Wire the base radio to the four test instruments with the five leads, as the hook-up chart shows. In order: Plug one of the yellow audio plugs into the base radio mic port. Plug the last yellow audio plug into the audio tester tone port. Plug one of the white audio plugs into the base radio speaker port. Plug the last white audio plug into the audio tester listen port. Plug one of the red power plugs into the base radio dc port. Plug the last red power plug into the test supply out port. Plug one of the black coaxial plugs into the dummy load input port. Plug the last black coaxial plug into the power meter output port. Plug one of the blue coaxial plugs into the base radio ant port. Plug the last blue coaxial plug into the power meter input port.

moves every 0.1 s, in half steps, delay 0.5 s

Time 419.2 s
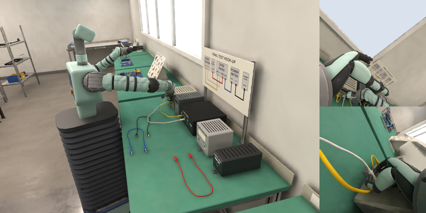C525 R510666626523597507472500596000t520533588i515550591m505538553e481597539 L450560665544482412411497455080t513510603i518411604m503411605e348606698

R494494496
R492494497
R491494495
hold
hold
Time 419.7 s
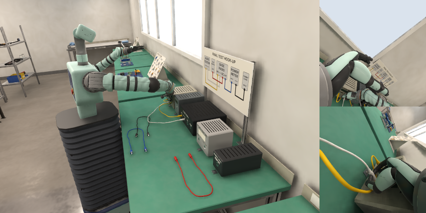C525 R509666625523597507472500596000t518533589i515550591m505538553e481596538 L451560665544482412411497455080t513510603i518411604m503411605e348606698

R503496501
R510496503
hold
hold
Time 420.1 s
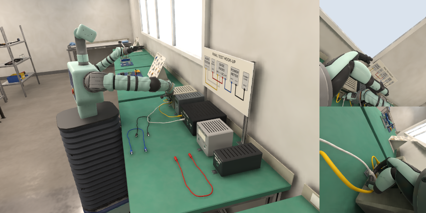C525 R508666625523597507473499596000t517533589i515550591m505538553e482595537 L451560665544482412411497455080t513510603i518411604m503411605e348606698

R504496499t498510495i502488493m500500502
R501496497t496498500i500499498m500500505
Rt496489502i499507500m500499509
R501496497t496487503i499509500m500499507
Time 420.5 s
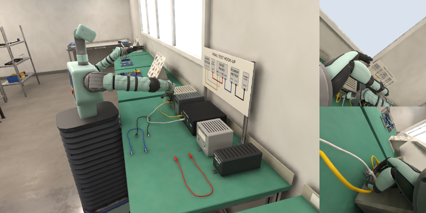C525 R509666625523597507472500596000t518533589i515550591m505538553e481596538 L450560665544482412411497455080t513510603i518411604m503411605e348606698

Rt497487503i499509501m500499504
R497494497t497490500i499507501m500500502
R497480497i499506501
R499464496500502500500
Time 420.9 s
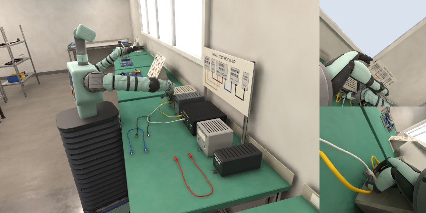C525 R509666625523597507473500596002t516530590i515552591m505537557e481596538 L451560665544482412411497455080t513510603i518411604m503411605e348606698

R497446493502504499500t499498499i500499500e510456487
R495434487504504499500e511446478
R493436483512504497500t500500499i500497500
R493444483522504496500t500501500i500498500
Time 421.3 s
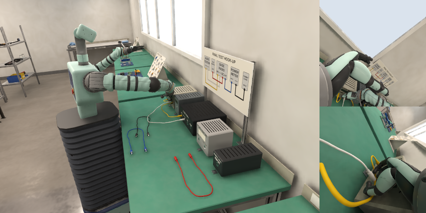C525 R509664625523597507473500596019t513517591i514561592m505536562e482595537 L451560665544482412411497455080t513510603i518411604m503411605e348606698

R494458485520504496500t501503501
R496470489514502499500t501503501
R495482493508500499500
R497488497t501502500
